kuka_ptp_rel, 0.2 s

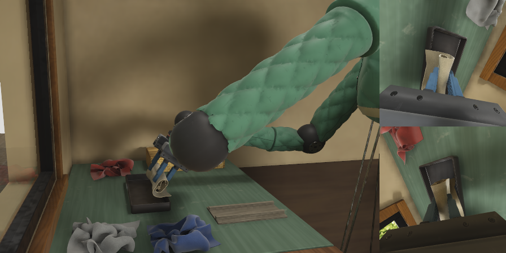R joints 32 2 -46 82 25 -68 -92, 816 204 71, 38 42 -82, -55 -61 -57, 22. L joints 41 45 -69 108 20 -95 17, 720 291 71, 38 43 -82, 55 61 58, 22. Torso joints 824. Base. Camera -20 1178 467, 56 -81 -18, -82 -57 1

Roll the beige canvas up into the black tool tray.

R: PTP_REL {A1 0.20, A2 -0.78, A3 -0.14, A4 -2.48, A5 -0.04, A6 2.48, A7 -0.63}
R: GRIP(18.6)
L: PTP_REL {A1 -0.29, A2 0.10, A3 -0.20, A4 -1.53, A5 -0.87, A6 2.02, A7 -0.50}
L: GRIP(18.9)
